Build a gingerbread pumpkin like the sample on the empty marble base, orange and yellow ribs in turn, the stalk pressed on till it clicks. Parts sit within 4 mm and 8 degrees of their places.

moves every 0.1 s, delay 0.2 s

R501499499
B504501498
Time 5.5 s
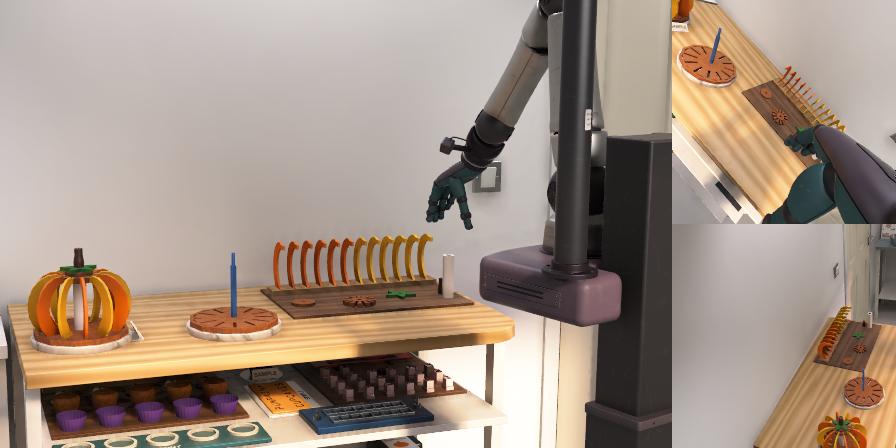C510 R558599822500600500443500582096t515488623i521606624m504606625r487607622l472604602e600485743

B513504492
B525509483
B537513475
B548516469
B555518465
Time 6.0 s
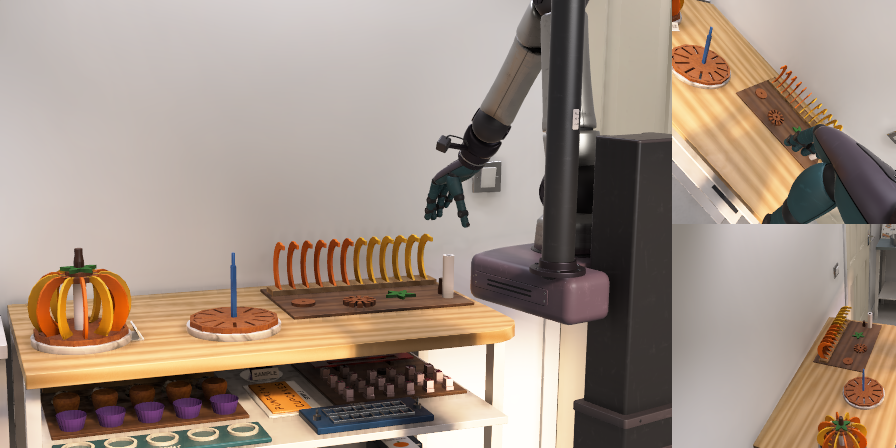C510 R556598829500600500446500584096t515488623i521606624m504606625r487607622l472604602e593485749

B559519462
B560519461
B558518462
R502500500 B553517465
B545515469
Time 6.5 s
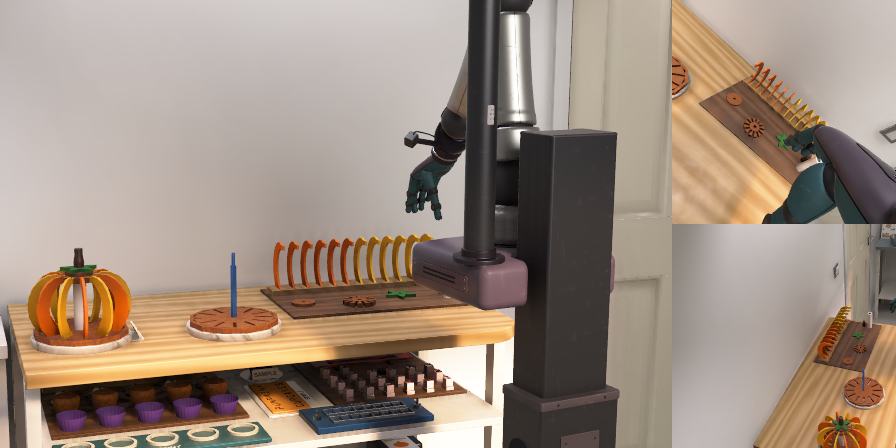C510 R546599858500600500459500591096t515488623i521606624m504606625r487607622l472604602e572485773

B536512476
B524508484
R502499498 B512504492
hold
hold
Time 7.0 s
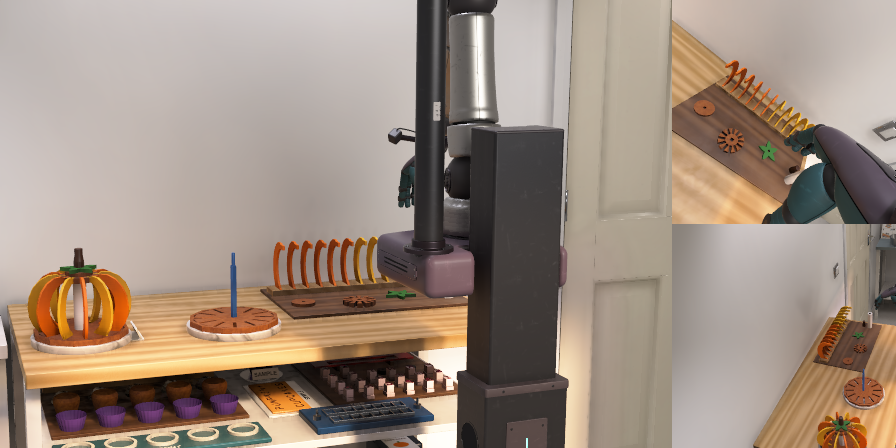C510 R543599874500600500466500594096t515488623i521606624m504606625r487607622l472604602e563485786

hold
hold
hold
hold
hold
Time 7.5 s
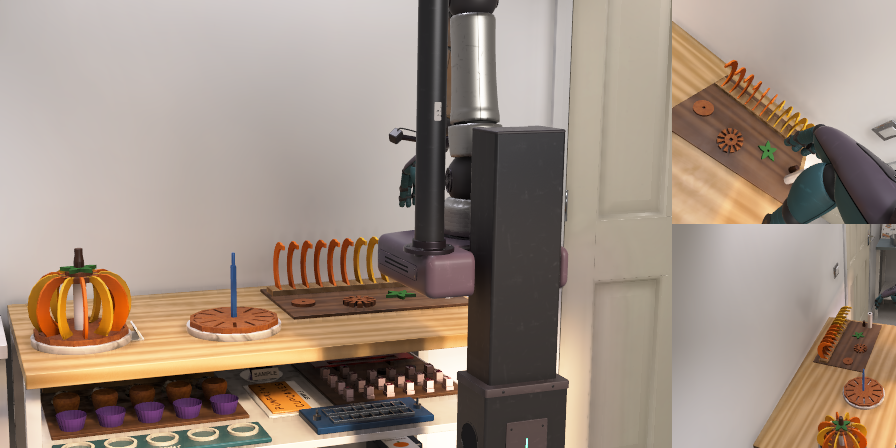C510 R543599874500600500466500594096t515488623i521606624m504606625r487607622l472604602e563485787

hold
R501499499
Re499504495
Re498509491
Re499514486
Re500517483
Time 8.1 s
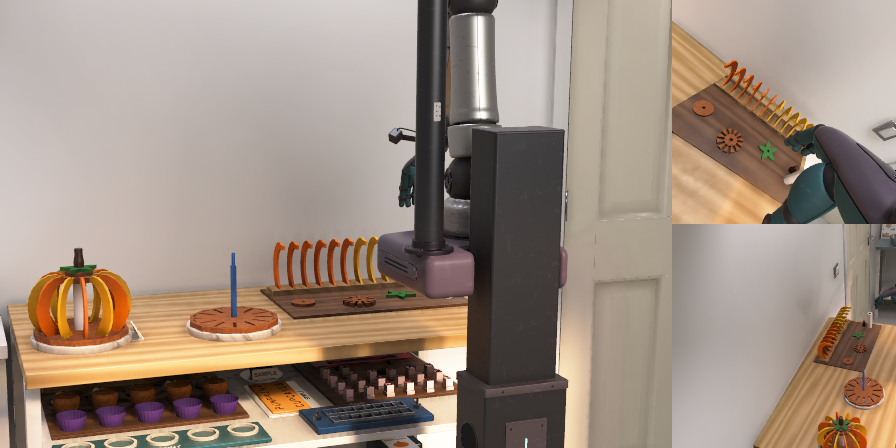C510 R543599874500600500466500594096t515488623i521606624m504606625r487607622l472604602e563485786

R501498499e501520482
Re502522481
R501499499e502523482
Re503523484
Re503521486
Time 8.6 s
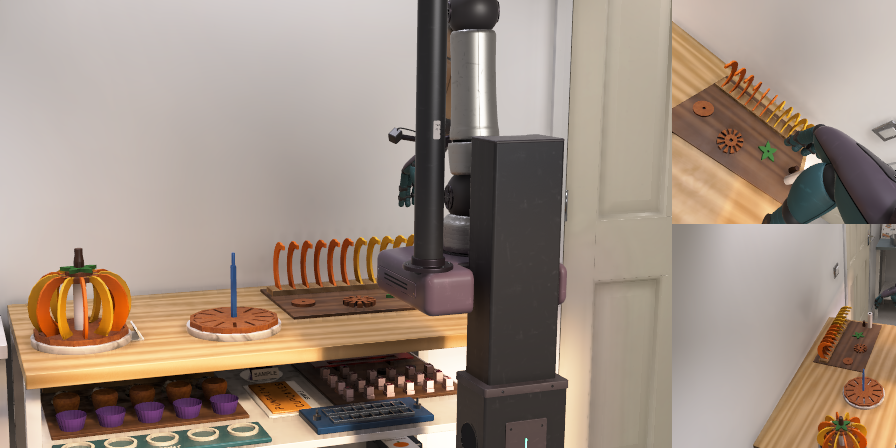C510 R543599873500600500466500594096t515488623i521606624m504606625r487607622l472604602e563494779

R501500500e503517489
Re502513493
hold
hold
hold
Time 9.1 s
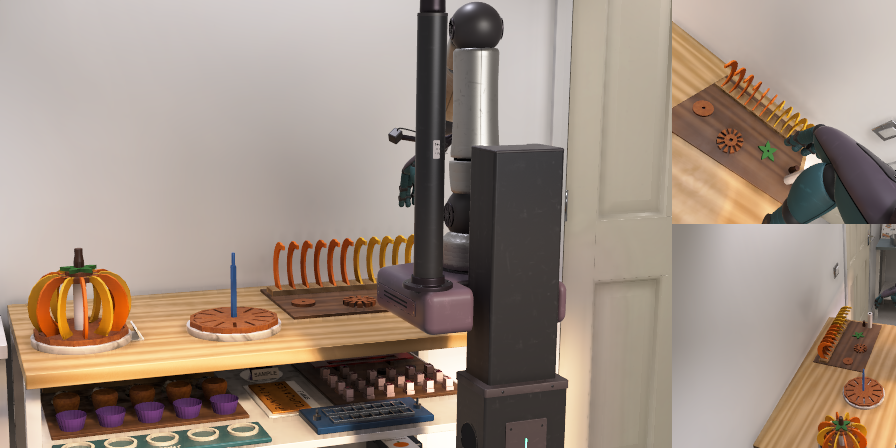C510 R543599874500600500466500594096t515488623i521606624m504606625r487607622l472604602e564500774

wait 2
Ri501500500r500494501l500499500
R501500499i502500500m501500500r500467498l502482507
Rm502500500r502438474l505451500
Ri502500500m502500500r502445453l507438474
Rr503469452l505456455
Rl503484459
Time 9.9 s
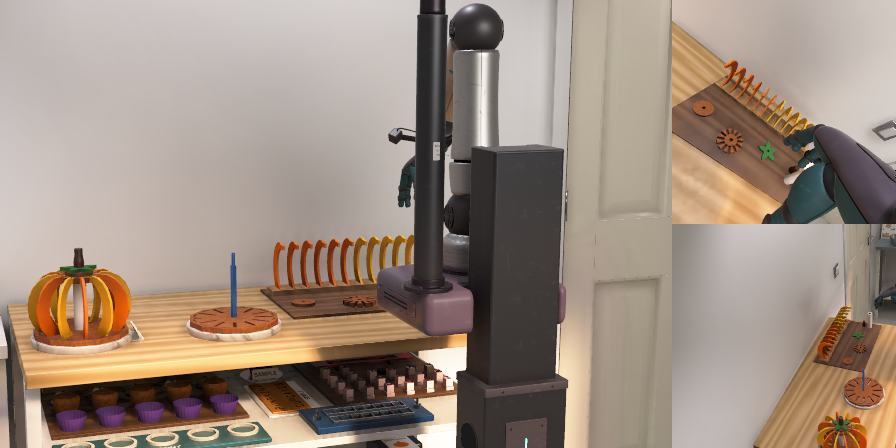C510 R543599874500600500466500594096t515488623i523605624m505606625r487556609l474569608e564500774

Rr500499491
Rr500500498
R503502503498500500500t500510501i500486501m500489500r500501496l500500497
R507507511493499500500t500512501i500485501m500488500
R514515524491497500500t500513501i500487500m500488500
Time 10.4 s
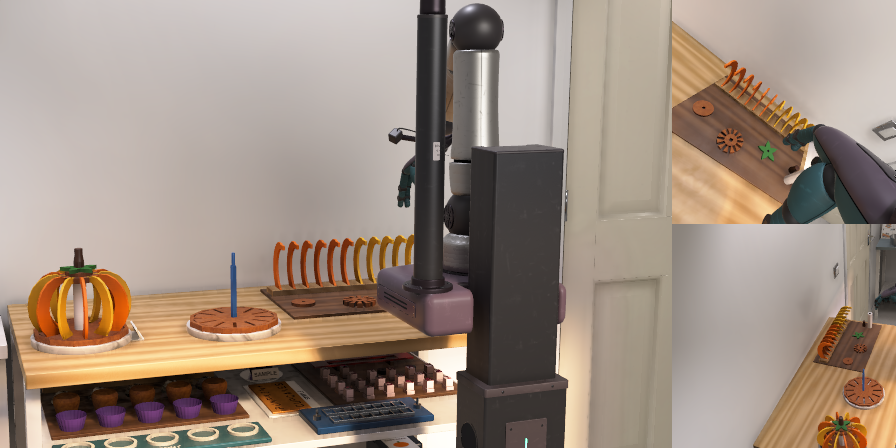C510 R543599874500600500466500594096t515488623i524605625m506606625r490540570l479539561e564500775

R522524538493496500500t500512500i500489500m500488500
R529532549498494501500t500513500i500488500m500488500
R534538557503493501500t500512500i500488500m500488500
R537540560507493501500t500511500i500495500m500489500
R538541562508493501500t500503500i500497500m500495500
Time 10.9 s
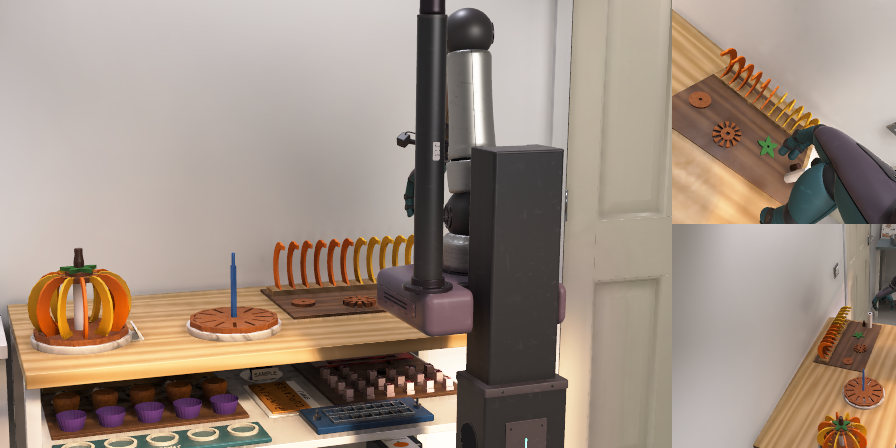C510 R550607886500600492461508592059t515509624i524581626m506585625r490540567l478539559e562504796

R536539558507494501500t500503500m500496500
R532535551504494500500i500497500
R526531540503495500500t501514498i499492499m500492498r500500497l501501499
R518527528t500504499i500498499m500497499r500500499l501500500
R511522517t500499500i500502500m500501500
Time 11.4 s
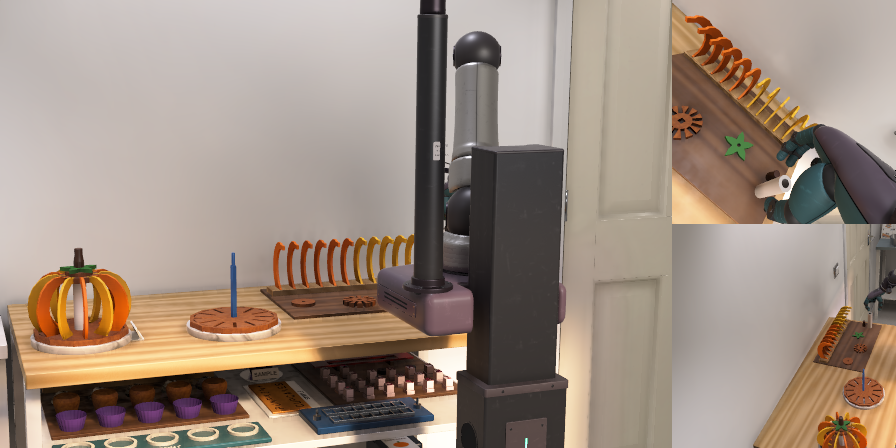C510 R563622908500600499453501588046t515516624i524576626m506577625r490540567l478539559e571514818

R505513509l500500501
hold
hold
R500500499
hold
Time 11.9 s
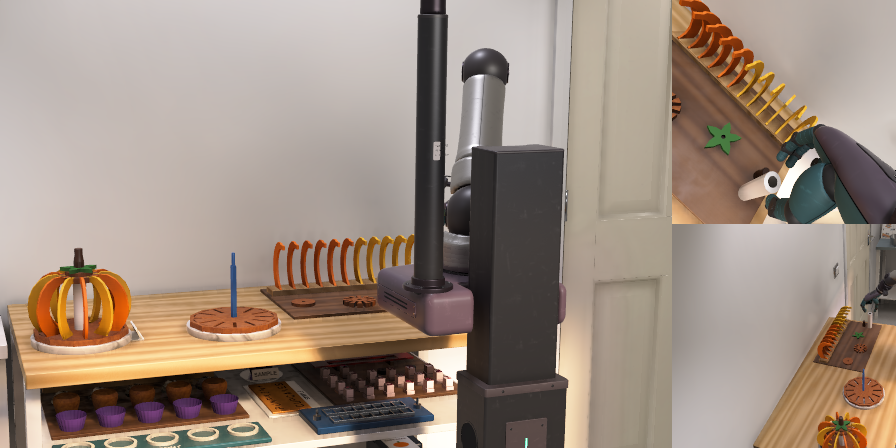C510 R568630916500600500451500587043t515518624i524576625m506576625r490540566l479539559e576522827

hold
R500505499
R500511498
R500516498
R501517498
R501516499
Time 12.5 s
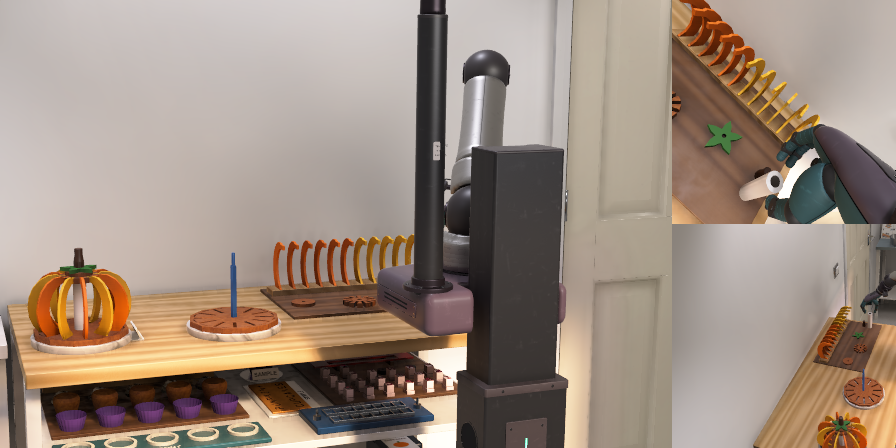C510 R568633916500600500451500587043t515518624i524576625m506576625r490540566l478539560e577523828

R500515499500499500500
R500510499
R500506499
hold
Rt500505500i500495500m500496500
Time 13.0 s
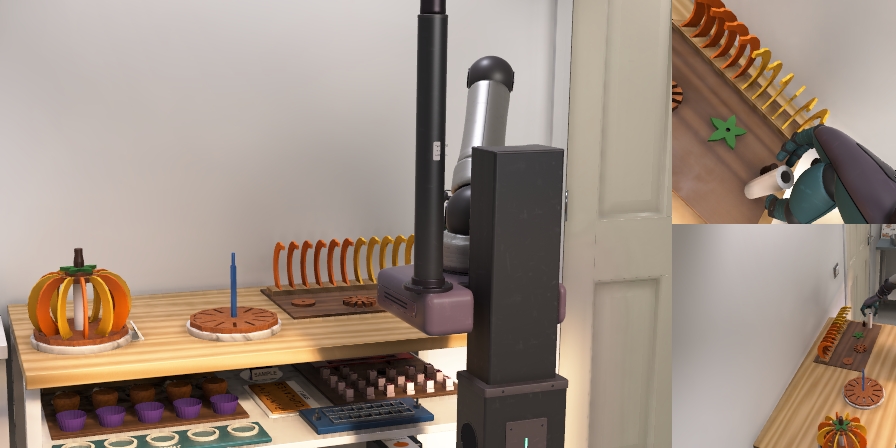C510 R568638916500600500450500587043t515518624i524576625m506576625r490540566l478539560e579526830

hold
Rt500505500i500495500m500495500
Rt500504500i500495500m500496500
Rt500504500i500495500m500496500
Ri500495500m500496500
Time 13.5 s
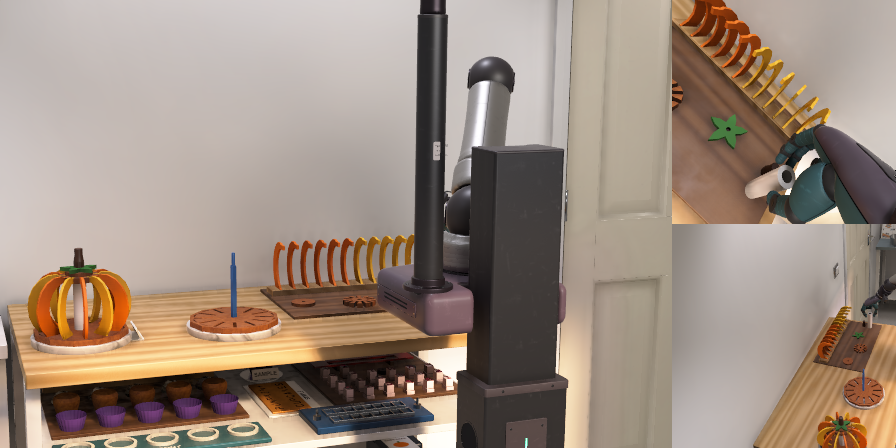C510 R568639916500600500450500587032t515524624i524570625m506570625r490540566l478539560e580526830

Rt500504500i500495500m500496500
Rt500504500i500495500m500496500
Rt500504500i500495500m500496500
Rt500499500i500500499m500495500
Rt500502500i500498500m501500500
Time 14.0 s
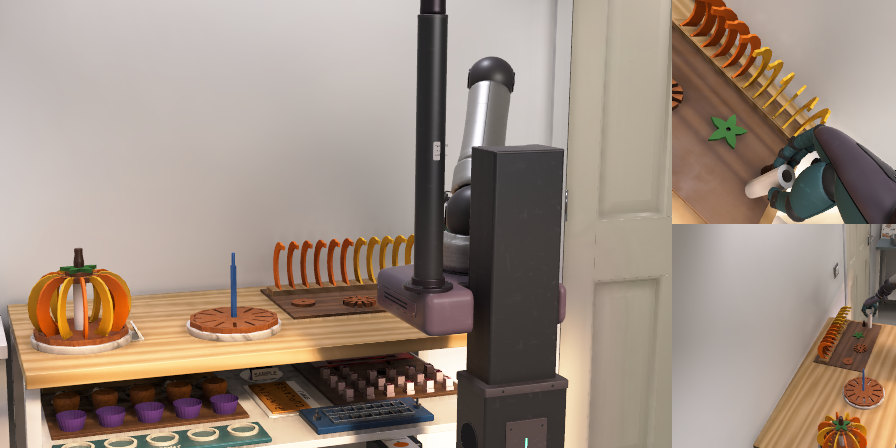C510 R568638916500600500450500587023t515527625i524564626m506565625r490540566l478539560e580526830

Rt500508498i499496499m500499499l500500499
Rt501511498i499495499m500499499r500500497l501500497
Rt501509498
Rt501509498i499495499m500497499r500500497
Rt501508498r500500497l501500498
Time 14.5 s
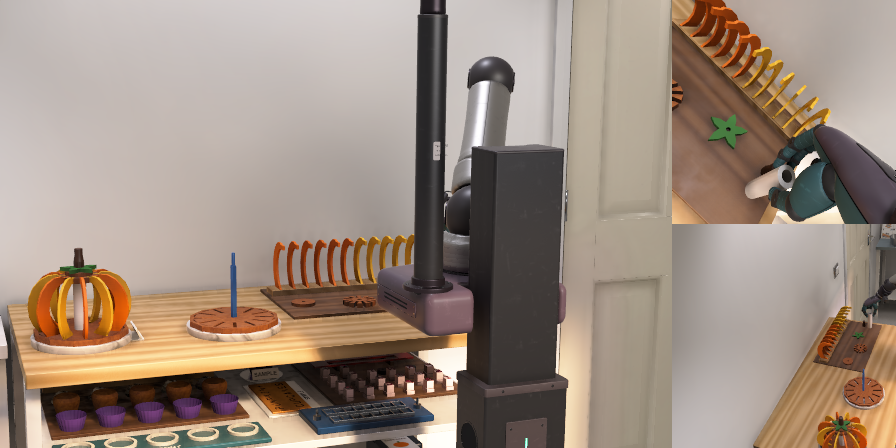C510 R568638916500600500450500587021t515528624i524563626m506564625r490540564l479539557e580526830

Ri499494498l501500498
Rr500500497l500500498
Rr500501497l500500498
hold
Rr500501498l500501498
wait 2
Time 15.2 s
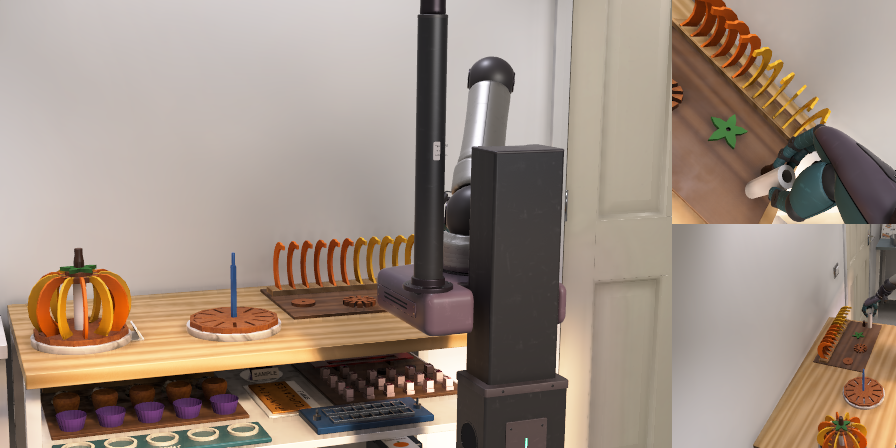C510 R568639916500600500450500587021t515528624i524563625m506564625r490541559l479540553e580526830

R500498498r500501499l500501499
hold
hold
Rt502508498r500501499
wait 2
R500489498
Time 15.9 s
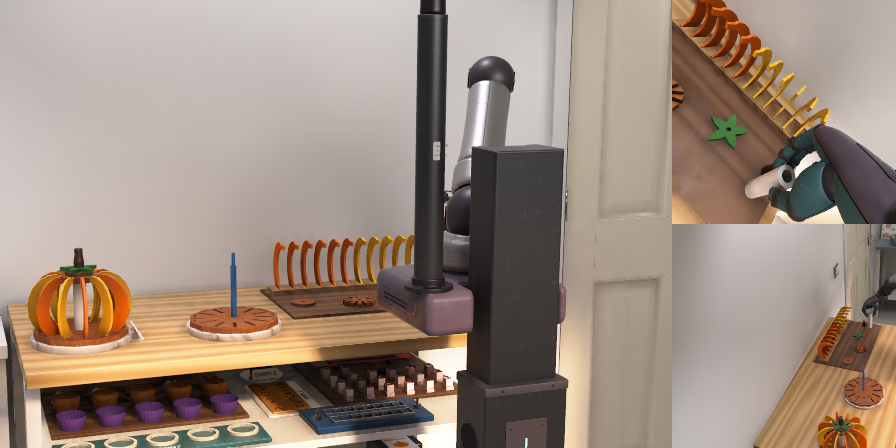C510 R568638916500600500450500587021t515528624i524563625m506564625r490542557l478541552e580525830

R499478497t501509498l500501500
R492468494m500497499
R483466489e477480480
R467469481499500500500e472478476
R454473474498500500500t501510498l501500499e468477473
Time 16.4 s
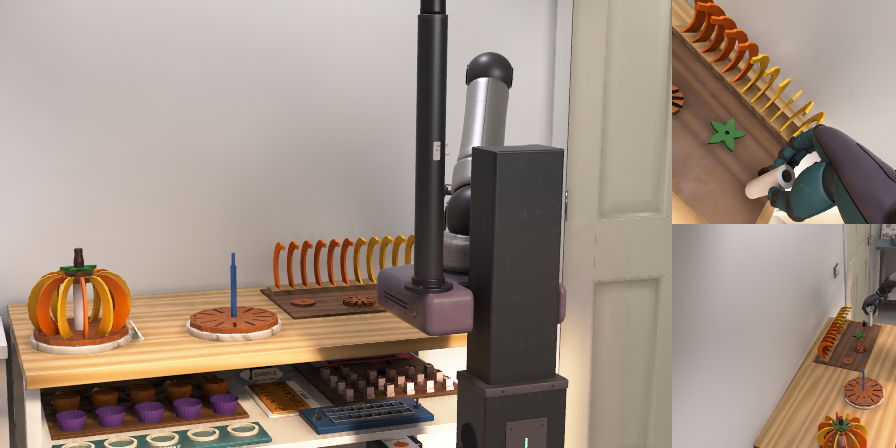C510 R568633916500600500450500587021t515528624i524563625m506564625r490542556l478542551e578523828

R443475467495500500500
R437476464491500499500i499493498
R433476462489500499500t501511497m500496498
R432476462489500498500t501512497r499501499
R432476461491500497500
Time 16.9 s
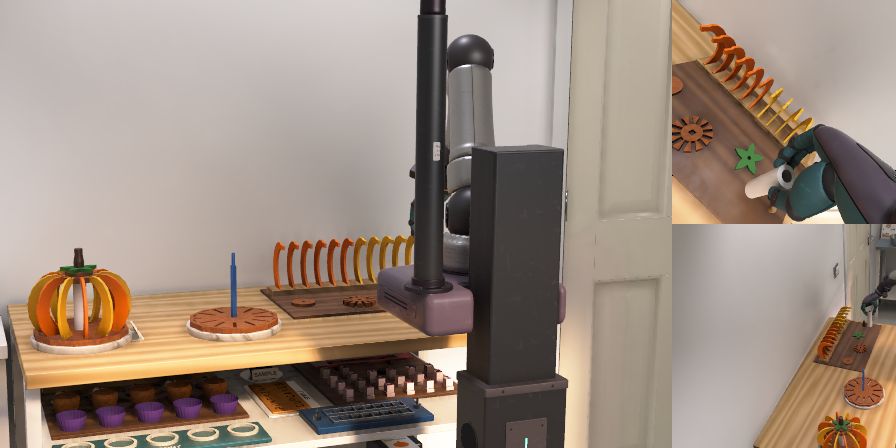C510 R547621904500600494450505586021t515528624i524563625m506564625r490543556l478542551e561512814

R432476461492500496500
R431476461495500495500
R431476461497500495500
R431475460500500496500
R432476459503500497500
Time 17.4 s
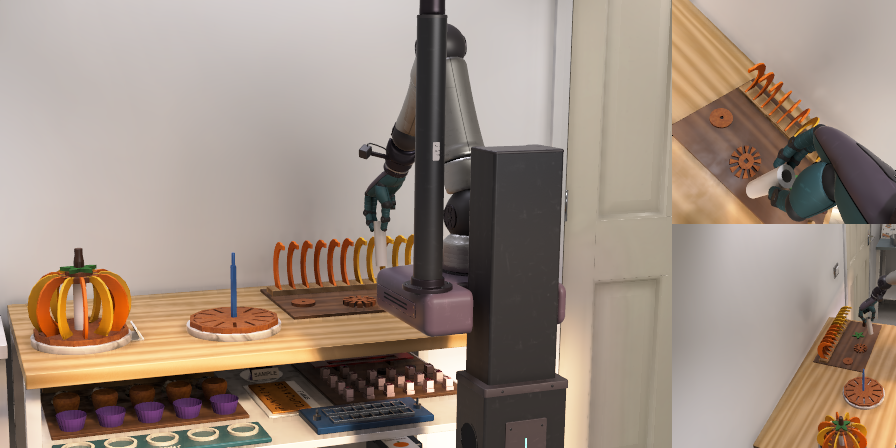C510 R519612888505598483450518585021t515528624i524563625m506564625r490543556l478542550e547508801

R432475459505500499500
R432475459507500501500
R433475458509500504500e489496464
R433476458510500506500e491497465
R433476458510500507500
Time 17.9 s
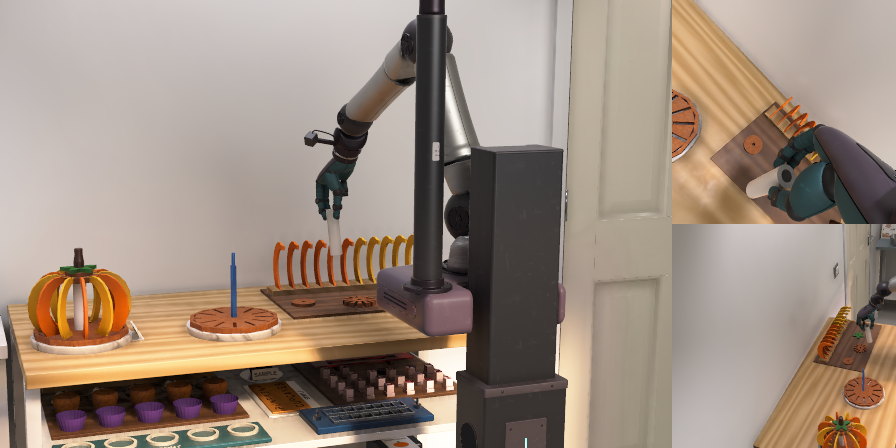C510 R491602872508599488451514586021t515528624i524563625m506564625r490543556l478542550e541505786

R433476458508500507500
R433476459
R434477460
R435482461
R440489464
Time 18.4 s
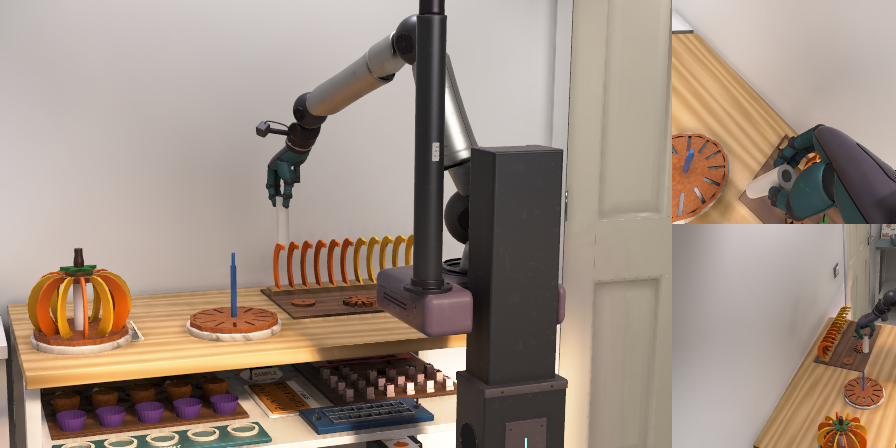C510 R463592856501600500450501587021t515528624i524563625m506564625r490543556l478542550e536506776

R454501472
R470510481
R486511490
hold
R499502498
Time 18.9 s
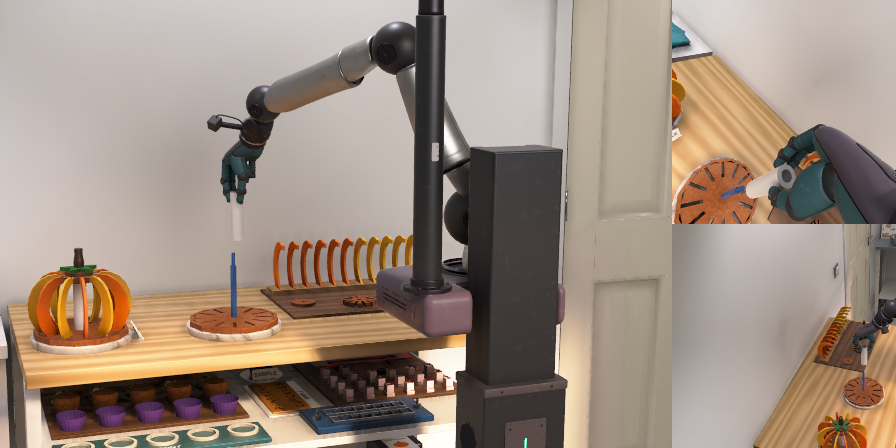C510 R443591845501600500450500587020t515528624i524563625m506564625r490543556l478542550e527509773

R501500499
hold
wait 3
R503499500
hold
R503499500
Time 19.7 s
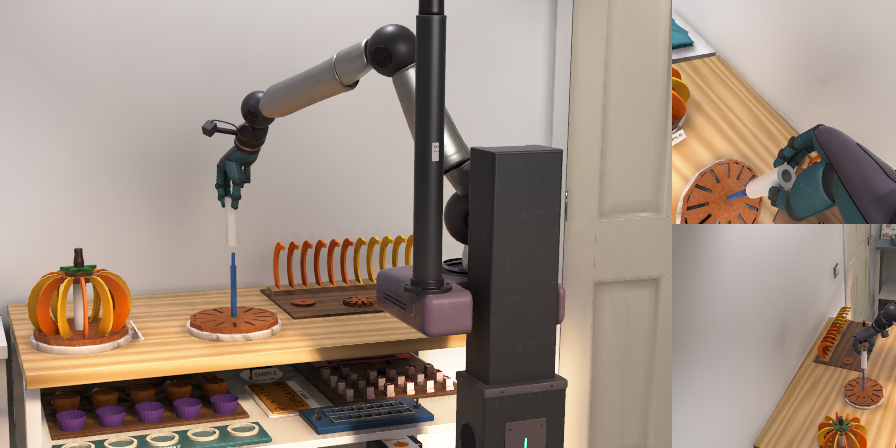C510 R441593844500600500450500587020t515528624i524563625m506564625r490543556l478542550e526510773

hold
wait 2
R502507500
R502515501500500501500
R502521501
R502522501
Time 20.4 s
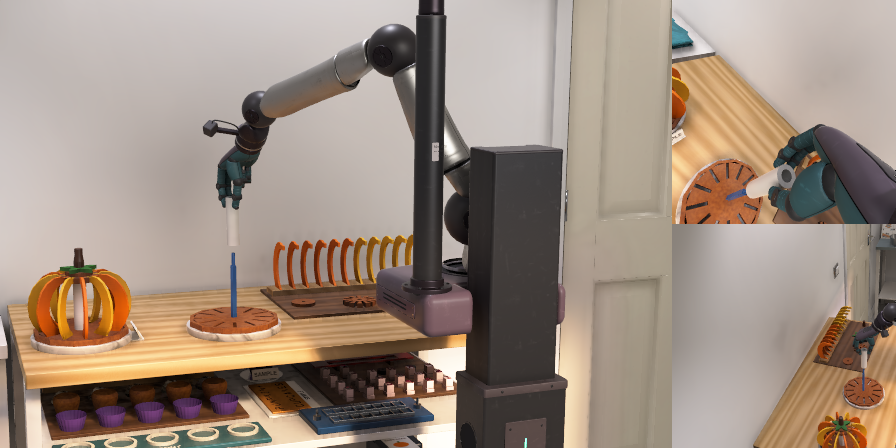C510 R442594844500600500450500587020t515528624i524563625m506564625r490543556l478542550e525510773

R502521500
R501519499
R501514499
R501508499
R501504499
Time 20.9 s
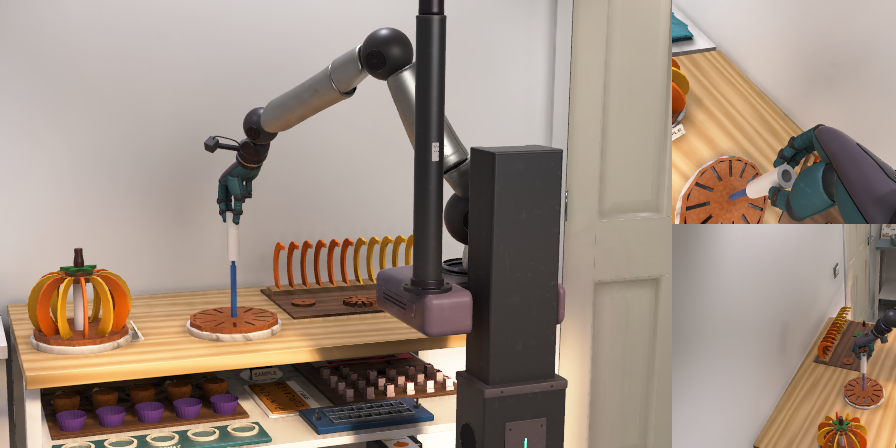C510 R442602844499600500450500587020t515528624i524563625m506564625r490543556l478542550e522512773

R502502499
Ri499492498m499497500
R502501500
hold
R501501500
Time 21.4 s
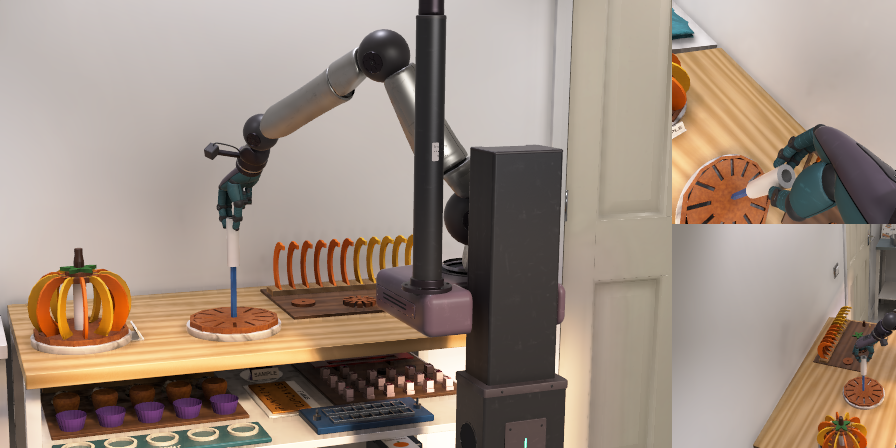C510 R442604844499600500450500587020t515528624i524563626m506564625r490543556l478542550e521512773

R501500499
hold
hold
hold
R502509499
R502520499
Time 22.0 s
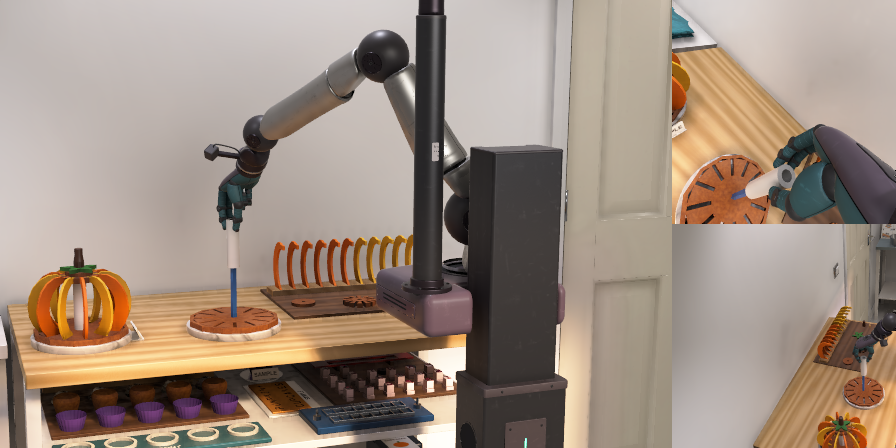C510 R442605844499600500450500587020t515528624i524563626m505564626r490543556l478542550e521513773

R502533499
R501541499
R501545499
R502546499
R502543499
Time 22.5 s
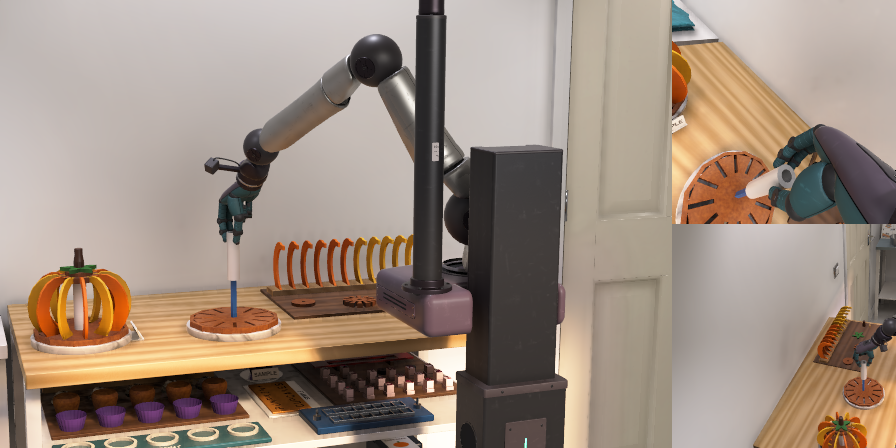C510 R442616844500600500450500587020t515528624i524563626m505564626r490543556l478542550e515517774

R502538499
R502529499
R502520500
R502511500
hold
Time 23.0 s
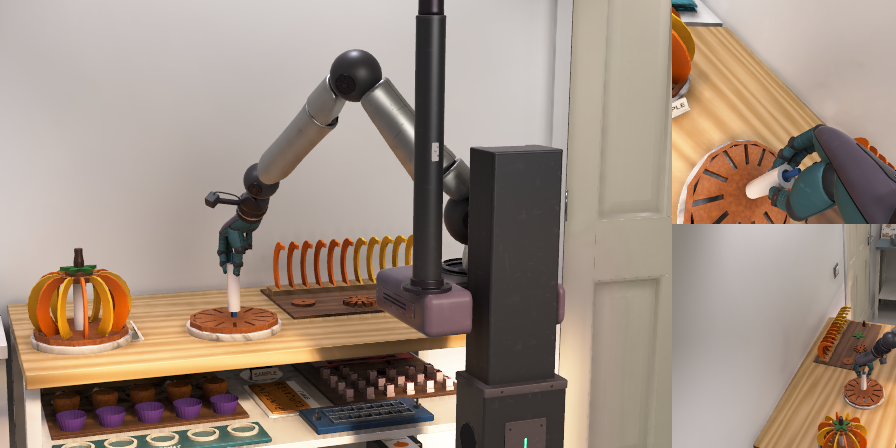C510 R442632844500600500450500587020t515528624i524563626m505564626r490543556l478542550e507523775

R501501499
hold
hold
Rt501505499i499496499m500498499
Rt501500500i500500501m500499500
Rt500498500i500502500m500502500
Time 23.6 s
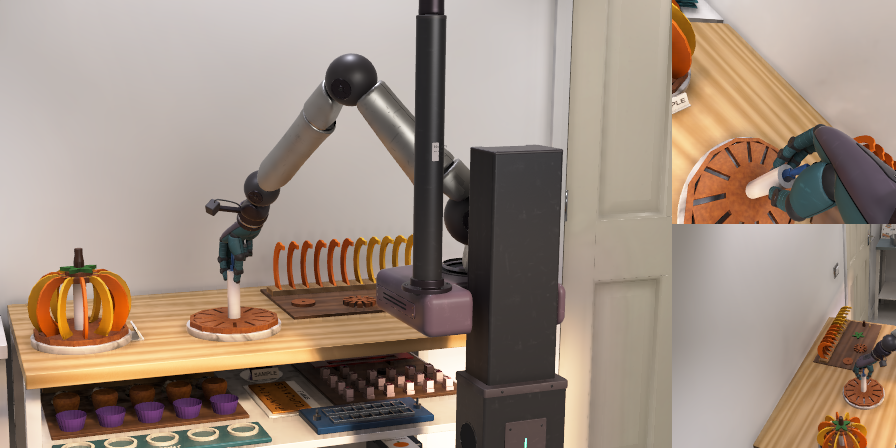C510 R442634844499600500450500587021t515527625i524564626m505564625r490543556l478542550e506524775

Rt500496500i500504500m500505500
Rt500490500i500512499m500512500r500499502l500499501
Rr501496504l501498505
Rt500495500m501506500r500499505l500499504
Ri499502500r500499503l501498504
Rr500501505l500499504
Rl501499504
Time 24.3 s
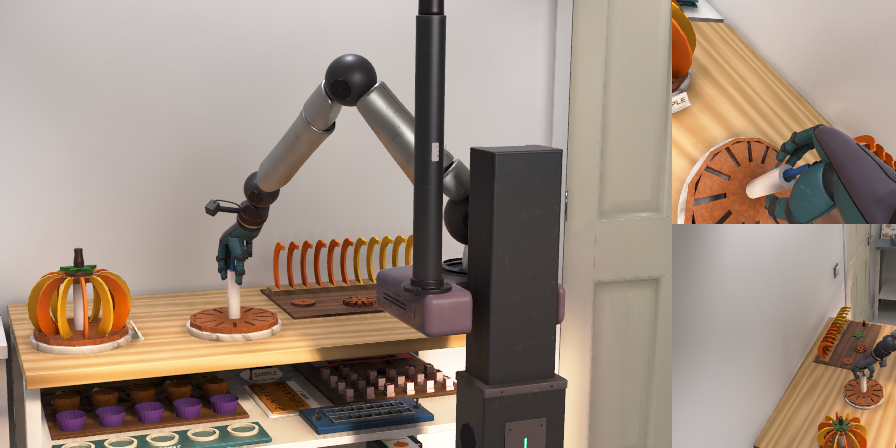C510 R442634844499600500450500587043t515518625i524576625m506575626r490541560l478540555e506524775

Ri500499500l500500503
Rr500500502
Rl500500501
Rr500499501
Rr500499501
hold
R501497500
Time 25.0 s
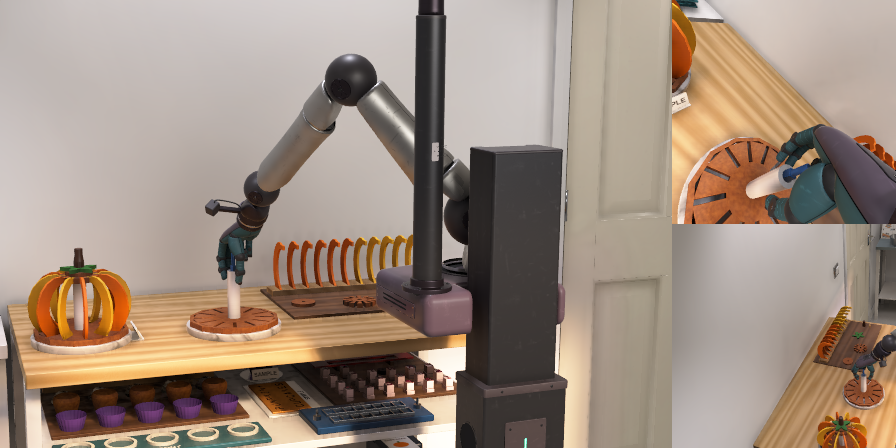C510 R442634844499600500450500587042t515518625i524575626m506575626r490540566l479539560e506524775

R502487500
R503476501t500495500i500506500m500506500
R510468506499497499500t500483500i500518500m500517500
R519467513497494497500t500476500i500522500m500524500
R530481524492490490500i500517500e529484542
R539497532486487483500i500509499e524494557
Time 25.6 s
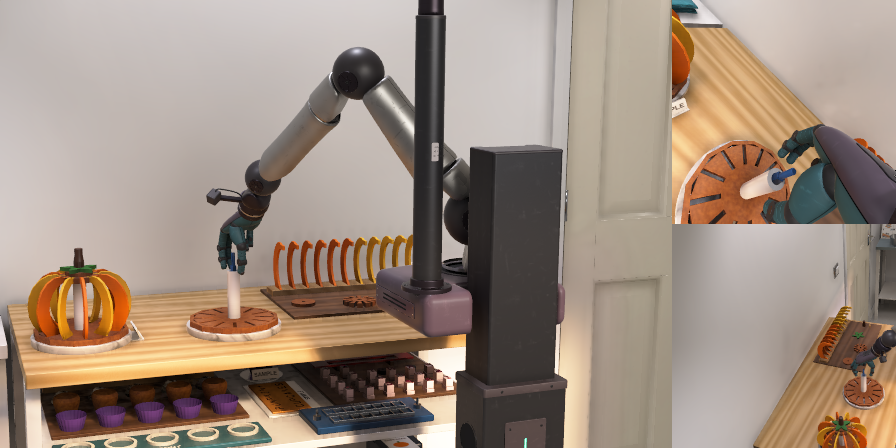C510 R444626846501600499448501586073t515503625i524591626m506591626r490540566l479539560e512519777

R548511539481484483500e524503570
R555518543480482488500i500502500
R561520546483481497500
R564521546488481506500
R564520544496481512500
